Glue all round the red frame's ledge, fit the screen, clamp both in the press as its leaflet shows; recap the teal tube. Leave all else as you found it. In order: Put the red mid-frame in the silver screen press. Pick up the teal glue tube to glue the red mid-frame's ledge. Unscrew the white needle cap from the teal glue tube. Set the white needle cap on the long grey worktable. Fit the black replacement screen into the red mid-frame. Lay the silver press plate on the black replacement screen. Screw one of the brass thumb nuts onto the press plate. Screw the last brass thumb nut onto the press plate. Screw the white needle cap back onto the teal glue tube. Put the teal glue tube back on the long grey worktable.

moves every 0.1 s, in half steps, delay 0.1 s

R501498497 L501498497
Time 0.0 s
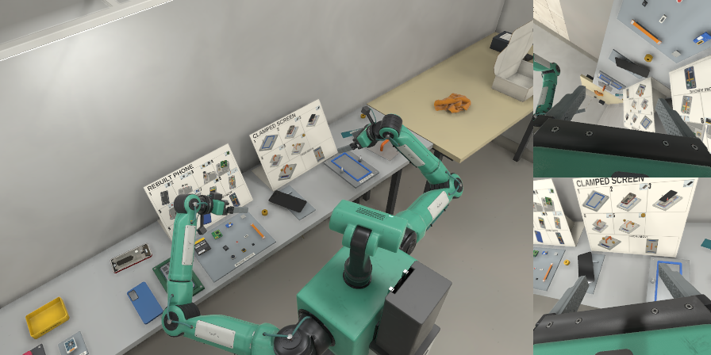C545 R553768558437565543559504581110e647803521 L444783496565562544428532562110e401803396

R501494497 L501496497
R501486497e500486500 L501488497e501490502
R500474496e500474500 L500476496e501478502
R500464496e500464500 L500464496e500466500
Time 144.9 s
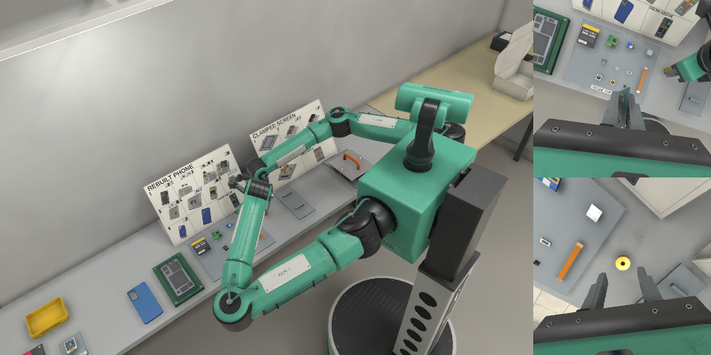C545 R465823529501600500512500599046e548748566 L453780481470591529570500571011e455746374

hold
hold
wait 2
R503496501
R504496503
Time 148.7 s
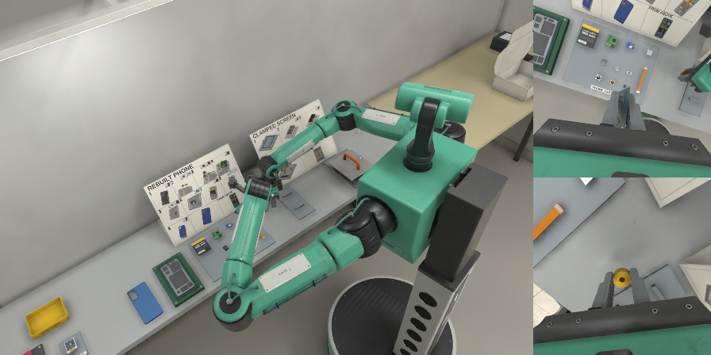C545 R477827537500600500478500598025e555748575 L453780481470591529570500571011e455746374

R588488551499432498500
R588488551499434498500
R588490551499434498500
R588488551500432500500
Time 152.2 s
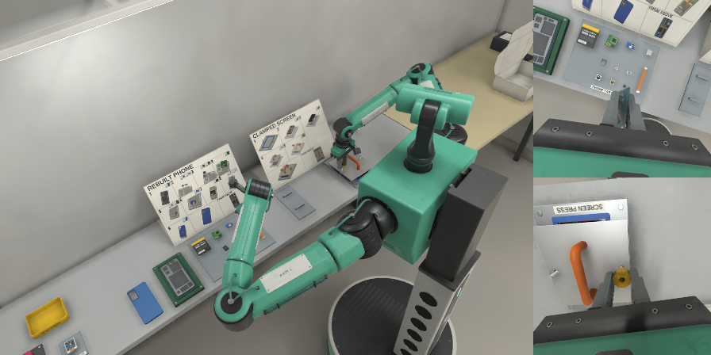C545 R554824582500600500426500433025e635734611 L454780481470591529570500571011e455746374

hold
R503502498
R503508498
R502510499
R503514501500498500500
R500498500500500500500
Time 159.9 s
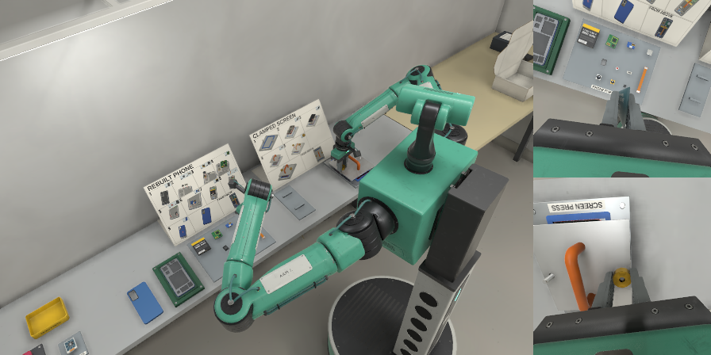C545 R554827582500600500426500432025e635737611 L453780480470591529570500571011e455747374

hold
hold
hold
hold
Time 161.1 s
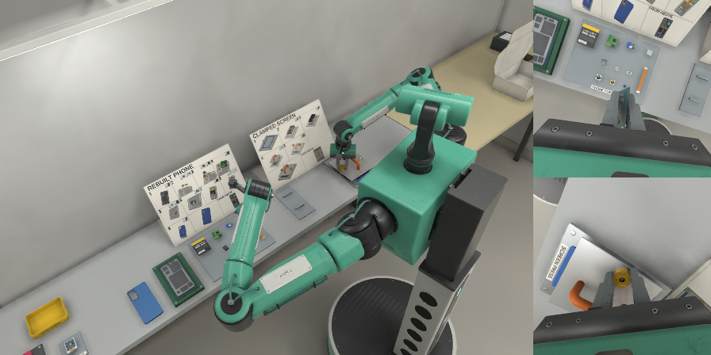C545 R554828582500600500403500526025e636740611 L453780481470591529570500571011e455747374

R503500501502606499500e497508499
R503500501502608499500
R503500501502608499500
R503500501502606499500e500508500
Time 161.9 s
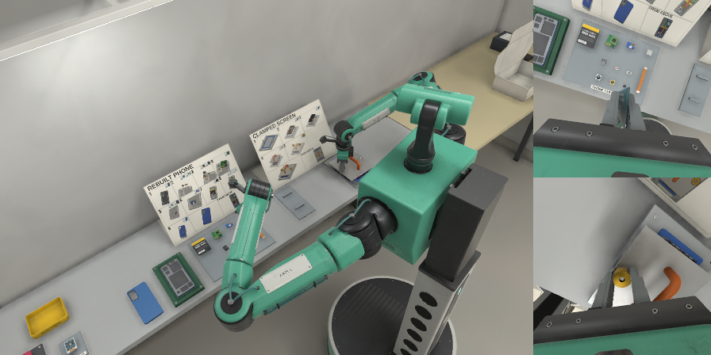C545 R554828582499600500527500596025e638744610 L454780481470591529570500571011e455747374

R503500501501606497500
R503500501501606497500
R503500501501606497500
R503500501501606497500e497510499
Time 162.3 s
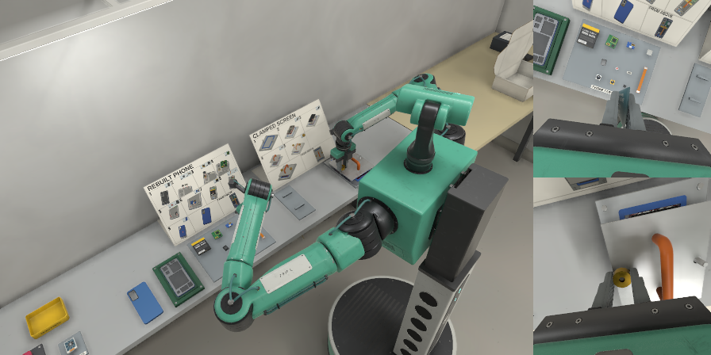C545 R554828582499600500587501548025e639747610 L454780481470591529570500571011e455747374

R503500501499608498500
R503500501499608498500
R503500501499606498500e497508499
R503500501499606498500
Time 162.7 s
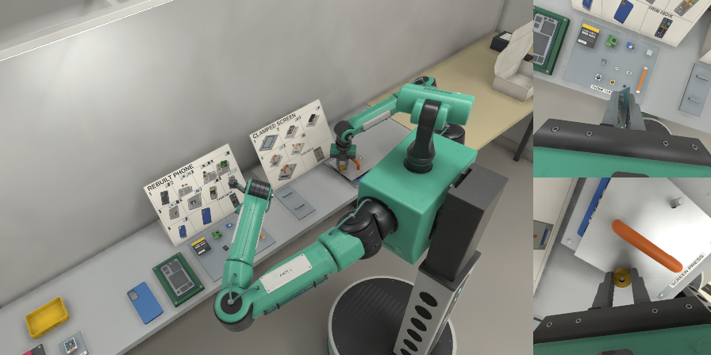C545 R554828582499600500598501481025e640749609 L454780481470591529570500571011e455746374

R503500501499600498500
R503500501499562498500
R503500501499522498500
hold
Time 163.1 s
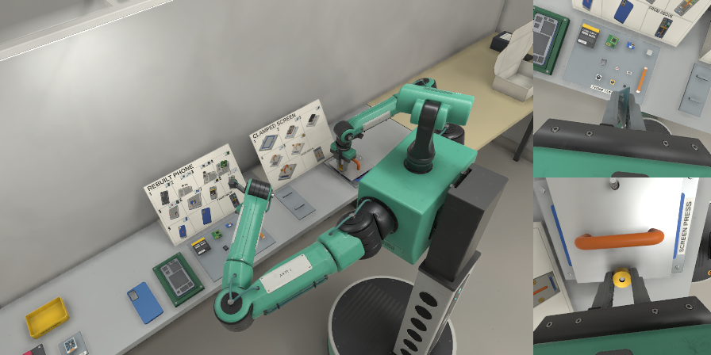C545 R554828582499600500566501425025e641751609 L454780481470591529570500571011e455747374

hold
R503500501499454498512
R503500501499408498500e490484503
R503500501499390498500
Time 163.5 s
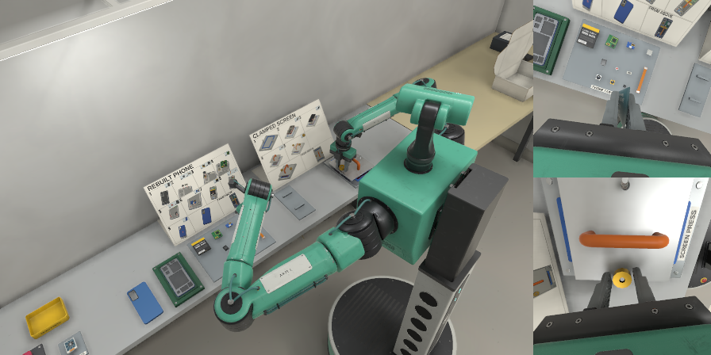C545 R554828582500600500580500440037e641751609 L454780481470591529570500571011e455747374

R502498499500390500500
R501498497498390501500
R502498499498390501500e494490501
R502498499500390500500
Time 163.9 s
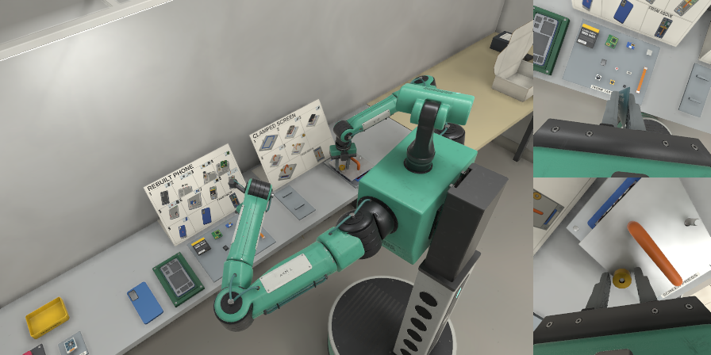C545 R554828582500600500600500507037e640749610 L454780481470591529570500571011e455747374

R502498499500390500500e492488502
R502500499500390500500
R502498499500390500500e492486502
R502498499500390500500
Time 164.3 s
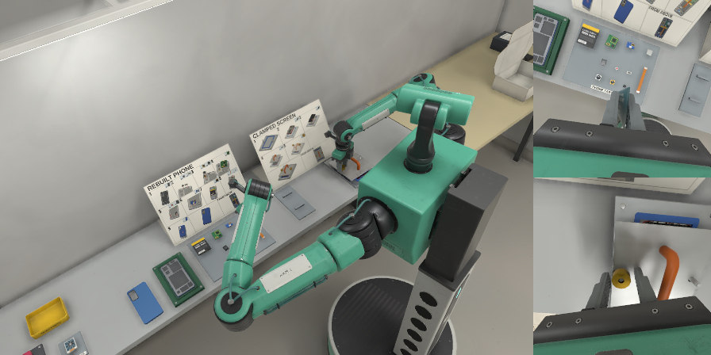C545 R554828582500600500555500584037e639746610 L454780481470591529570500571011e455747374

R502498499498390501500
R502498499498390501500e491488500
R502498499500390500500
R502498499500390500500
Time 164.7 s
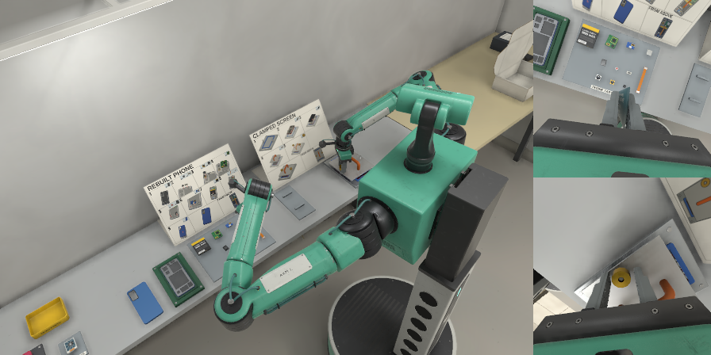C545 R554828582500600500476500597037e638743610 L454780481470591529570500571011e455747374

R502500499498390501500
R500498500498390501500e494488501
R502498499500390500500
R502498499500390500500
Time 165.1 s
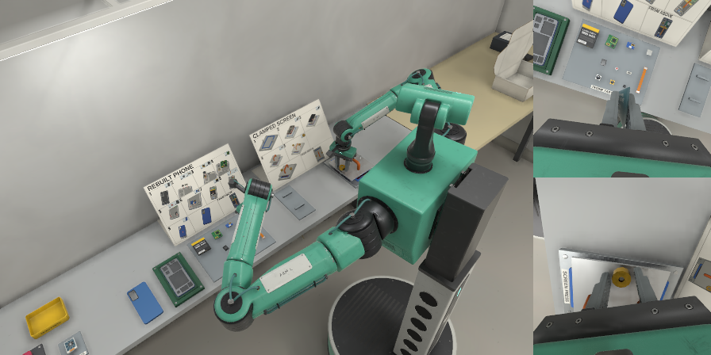C545 R554828582500600500413500549037e637741610 L454780481470591529570500571011e455746374

R502498499500390500500e494490501
R503498501500390500500
R502500499500390500500e489484501
R502498499498390501500
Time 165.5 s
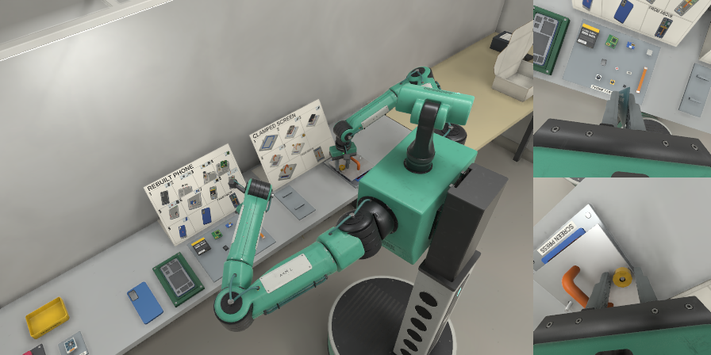C545 R554828582500600500402500480037e636739611 L454780481470591529570500571011e455747374

R502498499500390500500
R502498499500390500500
R502498499500390500500
R502498499500390500500e491488500
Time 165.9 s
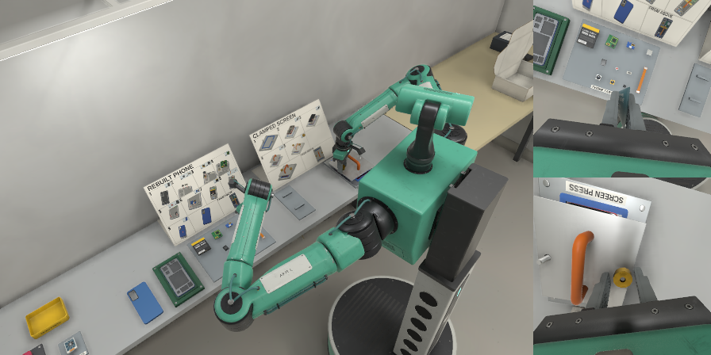C545 R554828582500600500457500410037e635737611 L454780481470591529570500571011e455747374

R502500499500404500463
R502500499500480500500
R502500499500564500500
R501500502500604500500e501506502
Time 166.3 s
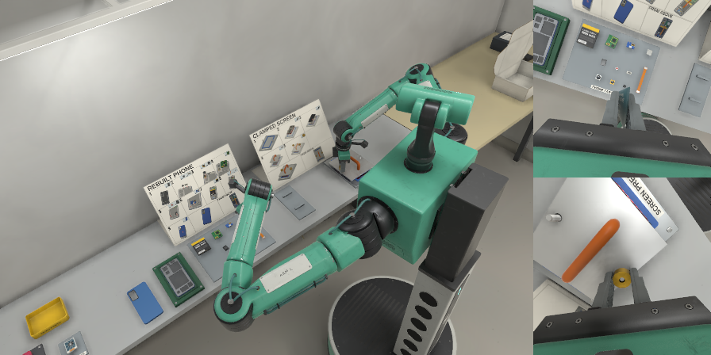C545 R554828582500600500492500400025e634735611 L454780481470591529570500571011e455746374

R501500502500610500500
R501500502502612499500
R501500502502612499500
R503500501500612500500e500506500
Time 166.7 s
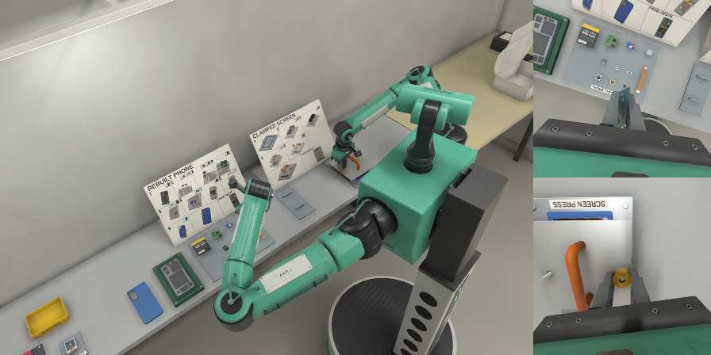C545 R554828582500600500429500429025e635737611 L454780481470591529570500571011e455747374

R503500501500612500500
R503500501502612499500
R503500501502612499500
R503500501500610500500
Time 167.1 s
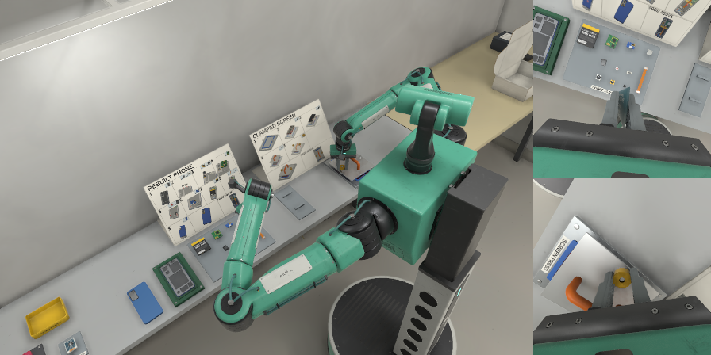C545 R554828582500600500401500514025e636739611 L453780481470591529570500571011e455747374

R503500501500610500500e502510499
R503500501502610499500
R503500501502610499500
R503500501500610500500e502512499
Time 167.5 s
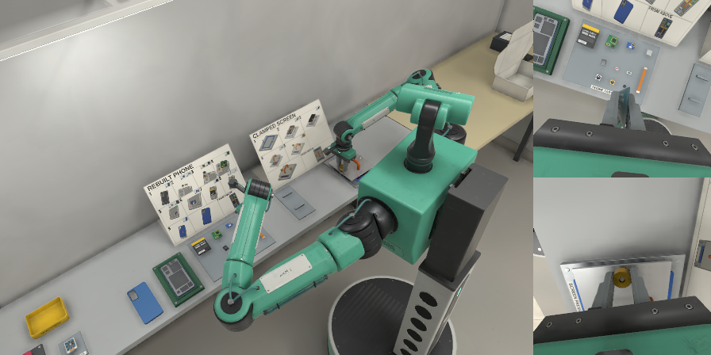C545 R554828582499600500442500582025e637742610 L454780481470591529570500571011e455746374

R503500501499610498500
R503500501499610498500e497508499
R503500501500610500500
R503500501500610500500
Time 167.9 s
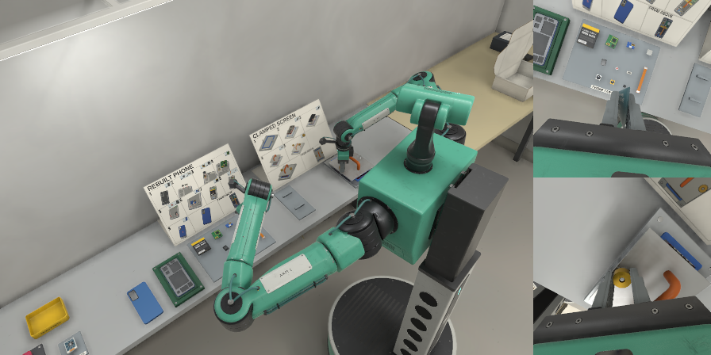C545 R554828582499600500510500599025e638744610 L454780481470591529570500571011e455747374

R503500501499610498500e497508499
R503500501499610498500
R503500501500610500500
R503500501500610500500
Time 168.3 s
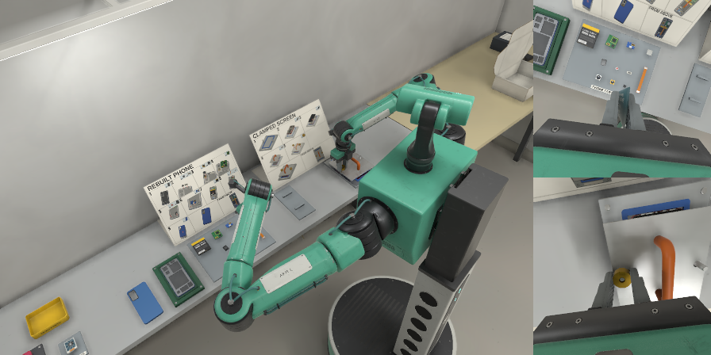C545 R554828582500600500585500552025e639746610 L454780481470591529570500571011e455747374

R503500501500610500500e499510498
R503500501500610500500
R503500501500610500500
R503500501500610500500
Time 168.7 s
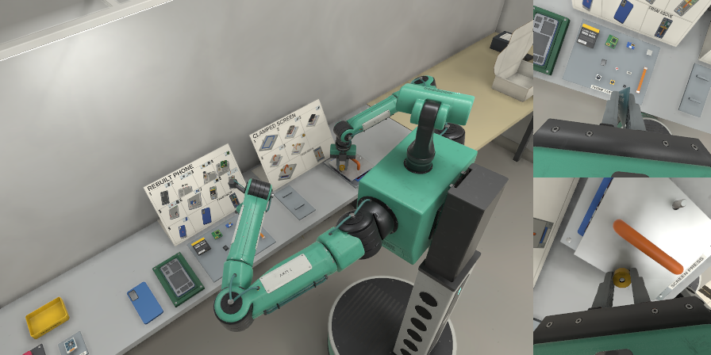C545 R554828582500600500599500484025e640749609 L454780481470591529570500571011e455747374

R503500501500602500500e499510498
R503500501500566500500
hold
hold
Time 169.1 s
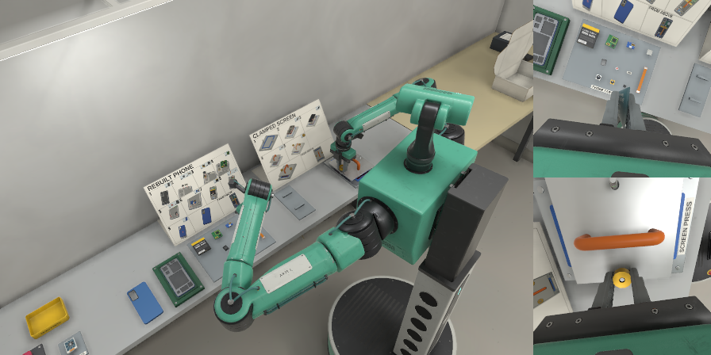C545 R554828582500600500565500424025e640751609 L454780481470591529570500571011e455747374

hold
R503500501500454500512
R503500501500408500500
R503500501500390500500e489488501
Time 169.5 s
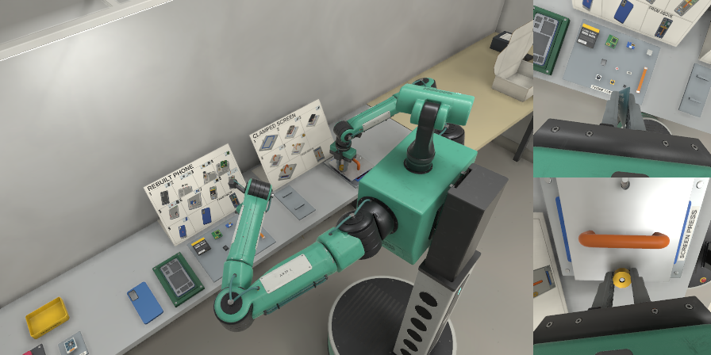C545 R554828582500600500580500440035e640751609 L453780481470591529570500571011e455747374

R500498500500388500500
R502498499500390500500
R502498499500390500500e495486503
R502498499500390500500
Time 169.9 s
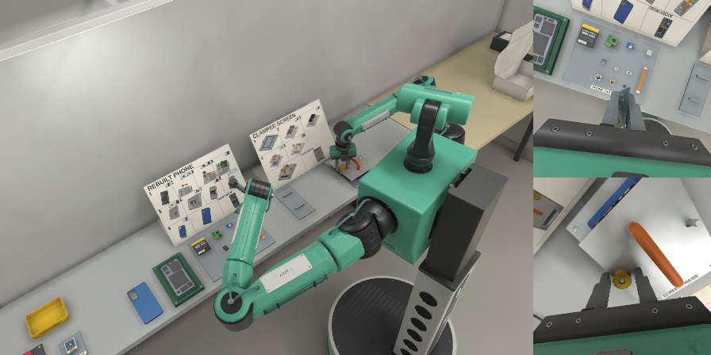C545 R554828583500600500598500517037e640749609 L454780481470591529570500571011e455746374

R502498499498390501500
R501500497498390501500e492486502
R502498499500390500500
R502496499500390500500
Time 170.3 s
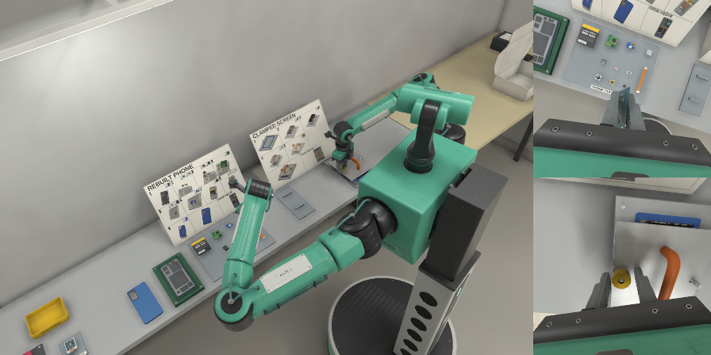C545 R554828582500600500563500578037e638746610 L454780481470591529570500571011e455747374

R502498499500390500500
R502500499500390500500e492486502
R502500499498390501500
R502498499498390501500
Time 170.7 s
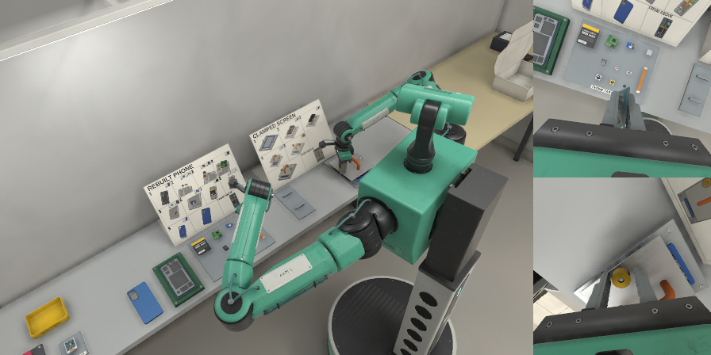C545 R554828582500600500486500599037e637743610 L454780481470591529570500571011e455747374

R502498499500390500500
R502498499500390500500e489484501
R502498499500390500500
R502498499498390501500
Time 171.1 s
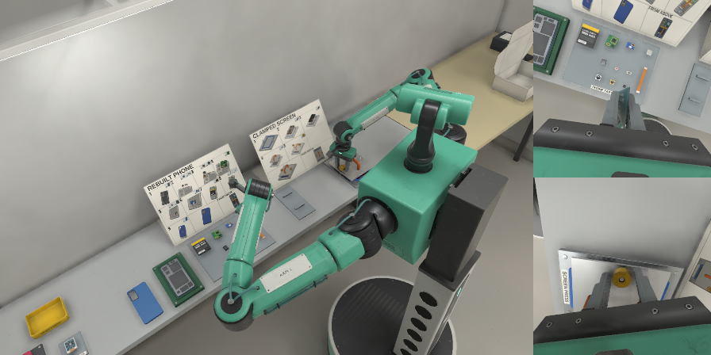C545 R554828582500600500413500549037e636741610 L454780481470591529570500571011e455747374

R502498499498390501500
R503498501500390500500e494488501
R503500501500390500500
R502498499500390500500
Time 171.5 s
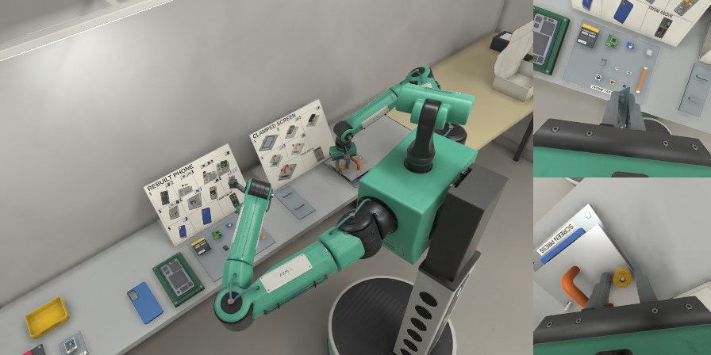C545 R554828582500600500405500470037e636739611 L454780481470591529570500571011e455746374

R502498499500390500500e491490500
R502498499500390500500
R502498499500390500500
R502498499500390500500e491488500 Le498502501
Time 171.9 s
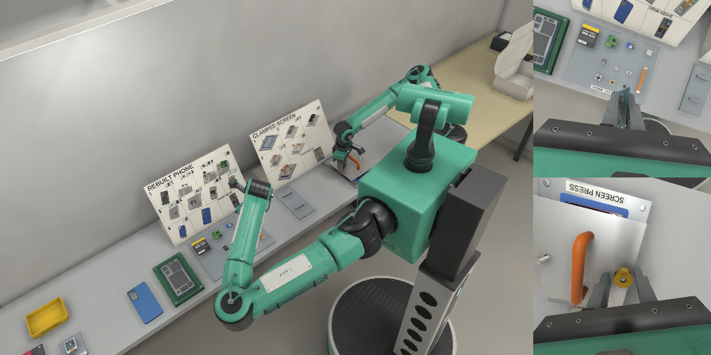C545 R554828582500600500457500410037e635737611 L454780481470591529570500571011e455746374

R502498499500406500463
R502500499500482500500
R501500502500562500500
R501500502500602500500e500510500
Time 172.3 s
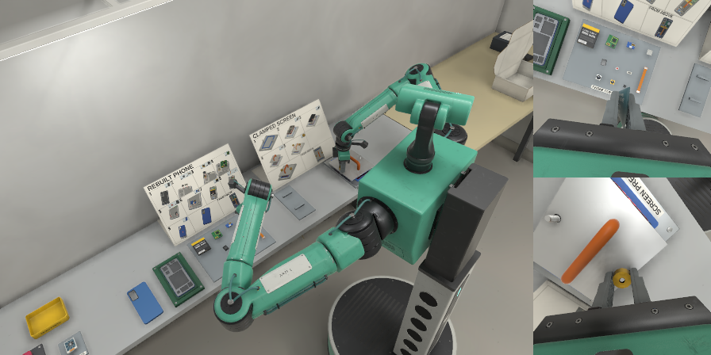C545 R554828582500600500492500400025e634735611 L453780481470591529570500571011e455746374

R501500502502612499500
R501500502502612499500
R501500502500612500500e500506500
R501500502502612499500
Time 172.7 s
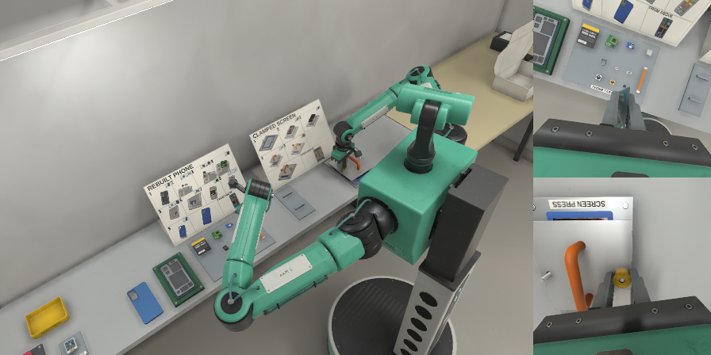C545 R554828582500600500423500436025e635738611 L454780481470591529570500571011e455746374

R501500502502612499500
R501500502502612499500
R504500503502612499500e500508500
R504500503502612499500
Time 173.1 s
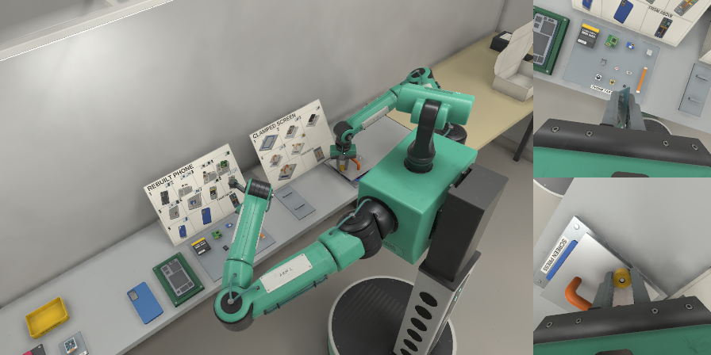C545 R554828582500600500401500513025e636740610 L454780481470591529570500571011e455746374

R504500503502612499500
R503500501502610499500
R503500501500610500500e499512498
R503500501500612500500
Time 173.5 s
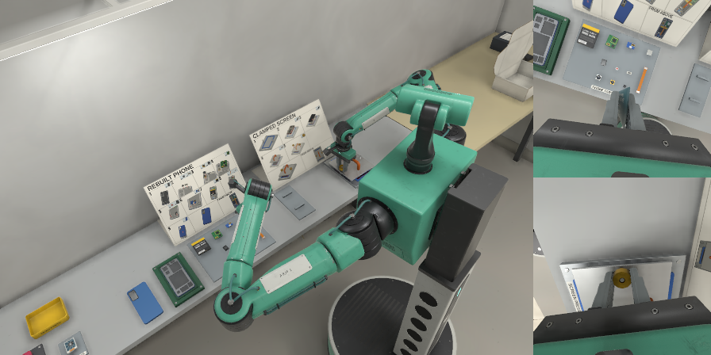C545 R554828582499600500442500581025e637742610 L453780481470591529570500571011e455747374

R503500501499612498500
R503500501499610498500e497508499
R503500501499610498500
R503500501499610498500
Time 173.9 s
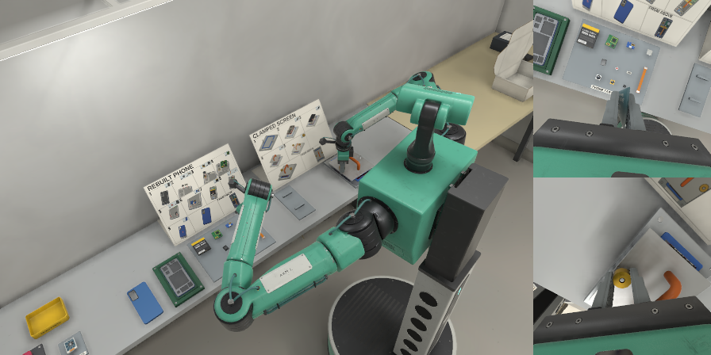C545 R554828582499600500520500598025e638744610 L454780481470591529570500571011e455746374

R503500501500610500500
R503500501500610500500e499510498
R503500501499610498500
R503500501499610498500
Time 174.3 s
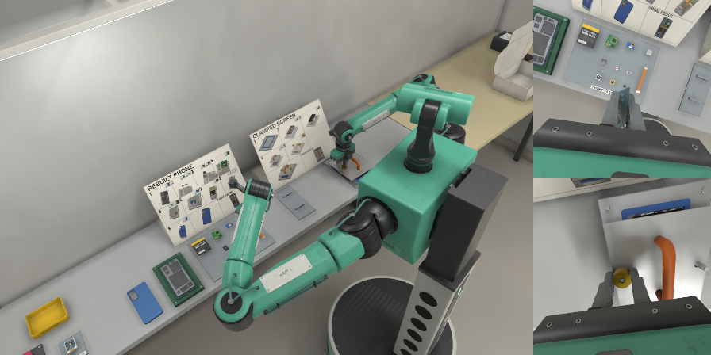C545 R554828582499600500580500560025e639747610 L454780481470591529570500571011e455746374

R503500501500610500500
R503500501500610500500e499510498
R503500501499610498500
R503500501499610498500
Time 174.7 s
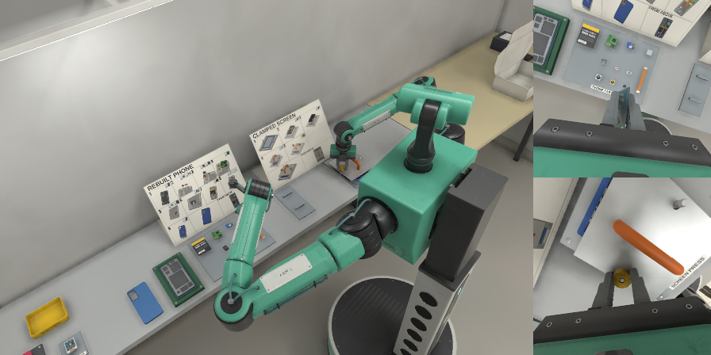C545 R554828582499600500599501483025e640749609 L454780481470591529570500571011e455746374

R503500501499602498500e499512498
R503500501499564498500
R503500501499524498500
hold
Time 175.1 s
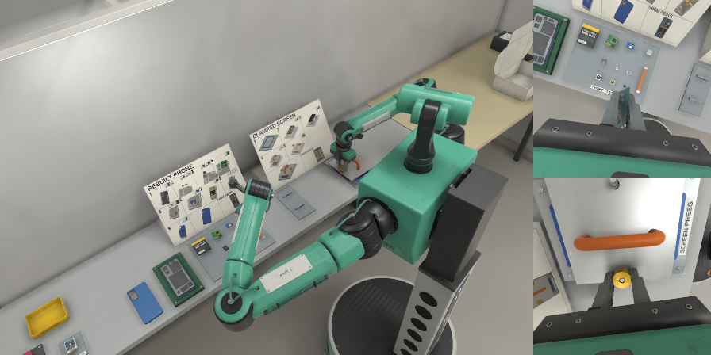C545 R554828582499600500566500425025e640752609 L454780481470591529570500571011e455746374

hold
R503500501499454498512
R503500501499408498500
R503500501500390500500e490482503
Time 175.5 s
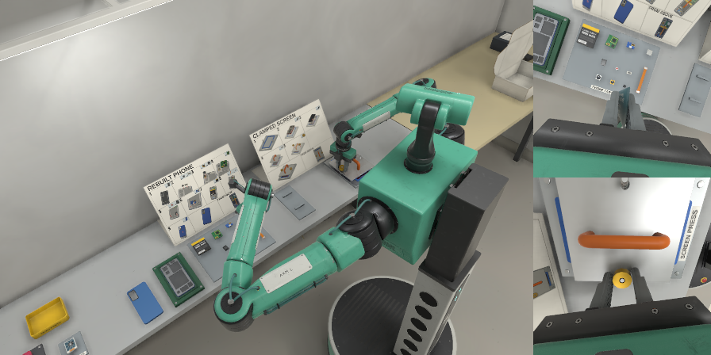C545 R554829582500600500580500440037e640751609 L454780481470591529570500571011e455746374

R502498499500388500500
R501496497500388500500
R501498497500390500500
R502498499500390500500e492486502
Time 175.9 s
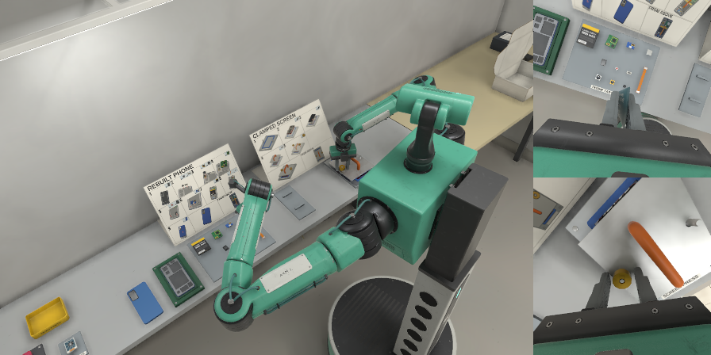C545 R554829582500600500600500508037e639748610 L454780481470591529570500571011e455746374

R502498499500390500500
R502498499498390501500
R502500499498390501500
R503498501500390500500e492484502
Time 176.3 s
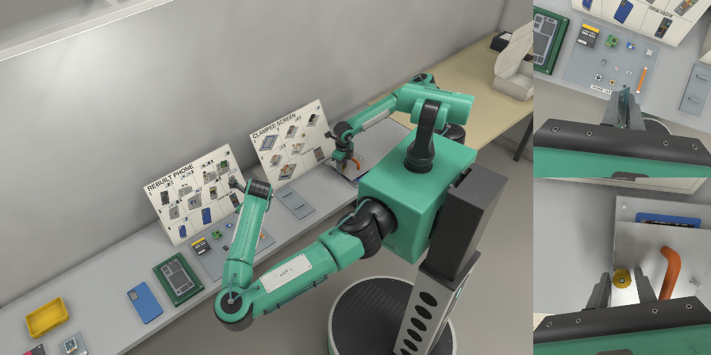C545 R554829582500600500555500584037e638746610 L454780481470591529570500571011e455746374

R502498499500390500500
R501498497500390500500
R502500499500390500500
R502498499500390500500e494490501
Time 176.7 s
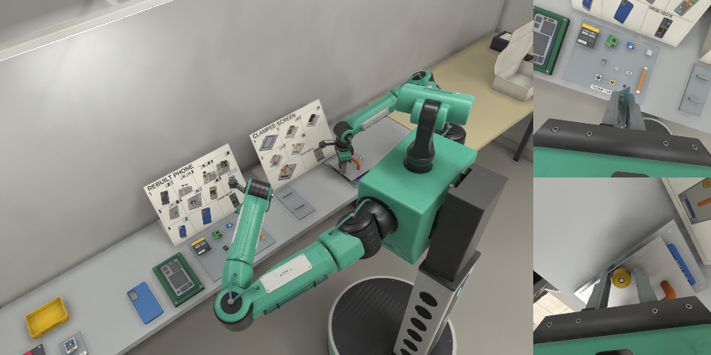C545 R554829582500600500486500599037e637744610 L454780481470591529570500571011e455746374

R502498499500390500500
R502498499498390501500e491488500
R503500501498390501500
R503498501500390500500
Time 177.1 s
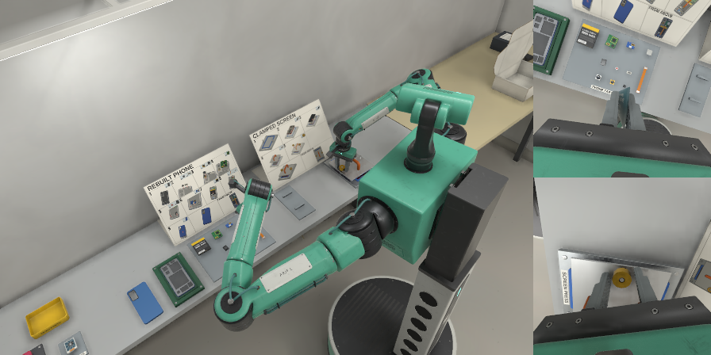C545 R554829582500600500413500549037e636741610 L454780481470591529570500571011e455746374

R502498499500390500500e489484501
R502498499500390500500
R502498499500390500500
R502498499500390500500
